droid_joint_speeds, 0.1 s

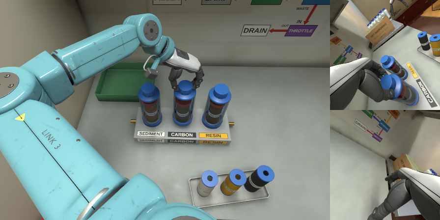R joints 95 37 -89 124 54 -89 87, 460 -105 258, 0 0 -100, 100 0 0, 96, tips 15 -12 123, 21 106 124, 4 106 125. L joints 67 88 -66 100 112 -56 -41, 436 426 226, 0 -1 -100, -71 71 -1, 36, tips 14 -22 124, 22 -73 125, 4 -72 125. Torso joints 349. Base. Camera 70 256 671, 48 32 -82, 53 -85 -2

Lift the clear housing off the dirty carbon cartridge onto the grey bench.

[0.00, 0.00, 0.00, 0.00, 0.00, 0.00, 0.00, 0.00, 0.000, 0.000, 0.000, 0.000, 0.000, 0.000, 0.000, 0.000, 0.000, 0.11, -0.02, 0.10, 0.03, -0.13, -0.23, 0.20, 0.79, 0.000, 0.000, 0.000, 0.000, 0.000, 0.000, 0.000, 0.000, 0.000, 0.000, 0.000, 0.000, 0.00]
